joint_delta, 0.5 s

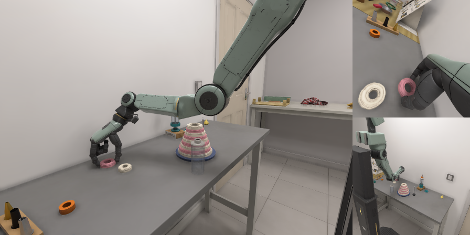R joints -18 26 67 31 -71 -56, 632 302 21, 0 2 -100, 34 94 2, 35, tips 19 16 148, 19 88 150, 8 52 82, -13 50 73. Torso joints 759. Camera -10 541 329, 68 -70 -22, -72 -69 -3

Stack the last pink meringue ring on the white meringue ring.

R513469607487439546485t500508499i501495499m500500501r500500500
